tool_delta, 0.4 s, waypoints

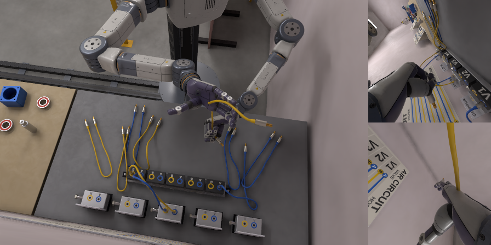R 34 642 273, -29 -45 -84, 96 -14 -25, 96, tips 15 -36 107, 21 129 108, 4 130 109, -12 131 105, -30 124 85. L 90 1017 329, -23 21 -95, 97 -3 -24, 0, tips 34 -65 101, 20 -41 64, 5 -40 64, -10 -38 58, -22 -37 54. Base. Camera 1184, -1 92 38, 100 1 0

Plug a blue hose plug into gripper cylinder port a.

R486501511501504501500t500500500i500501499r499499500l500499500 L509501500500498501500t498502502i502499500m501500500r500500500l501499500
